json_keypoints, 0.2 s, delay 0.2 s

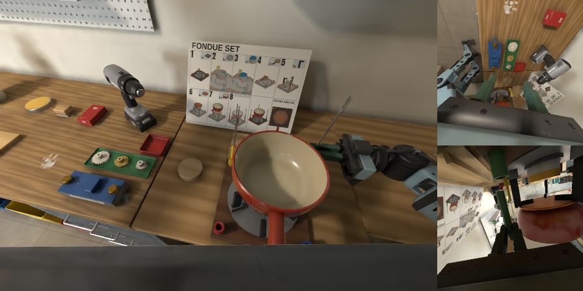R 431 -257 135, 21 98 -2, -98 21 0, 12. L 409 504 333, 20 -42 -88, 92 -23 32, 58. Base. Camera 154 -1 495, 63 0 -77, -1 -100 0
{"right": {"points": [404.8, -374.6, 137.3, 446.2, -260.9, 135.2, 414.8, -254.0, 135.1]}, "left": {"points": [385.2, 554.8, 439.0, 444.9, 494.9, 345.3, 373.0, 513.2, 320.5]}, "base": [0.0, 0.0, 0.000]}

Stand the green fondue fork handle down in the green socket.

{"right": {"points": [399.8, -371.2, 132.9, 435.3, -256.2, 132.4, 415.7, -251.9, 132.5]}, "left": {"points": [385.8, 554.7, 438.8, 445.4, 494.8, 345.1, 373.5, 513.1, 320.3]}, "base": [0.0, 0.1, 0.000]}
